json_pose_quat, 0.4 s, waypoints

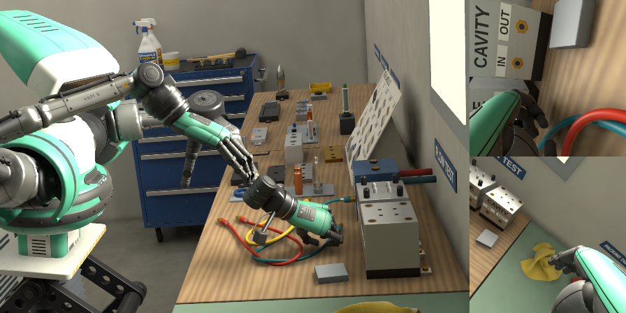R 437 -263 1142, 0 0 -100, 100 0 0, 96, tips 15 -12 123, 21 106 124, 4 106 125, -13 107 122, -28 104 102. L 618 63 856, 19 57 -80, -95 31 -1, 8, tips 18 -31 106, 18 -64 107, 7 -44 75, -10 -40 66, -22 -39 60. Base. Camera 644 -1457 1537, -13 95 -28, 99 11 -10
{"right": {"position": [0.437, -0.263, 1.142], "rotation": [0.000, -0.707, -0.707, 0.000], "gripper": 0.096, "thumb": [0.015, -0.012, 0.123], "index": [0.021, 0.106, 0.124], "middle": [0.004, 0.106, 0.125], "ring": [-0.013, 0.107, 0.122], "little": [-0.028, 0.104, 0.102]}, "left": {"position": [0.618, 0.063, 0.856], "rotation": [0.256, -0.558, 0.768, 0.182], "gripper": 0.008, "thumb": [0.018, -0.031, 0.106], "index": [0.018, -0.064, 0.107], "middle": [0.007, -0.044, 0.075], "ring": [-0.010, -0.040, 0.066], "little": [-0.022, -0.039, 0.060]}, "base": [0.000, 0.000, 0.000]}

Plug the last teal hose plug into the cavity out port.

{"right": {"position": [0.437, -0.263, 1.143]}, "left": {"position": [0.630, 0.087, 0.919], "rotation": [0.268, -0.567, 0.762, 0.161], "thumb": [0.018, -0.030, 0.107], "index": [0.018, -0.063, 0.108], "middle": [0.007, -0.043, 0.074]}}
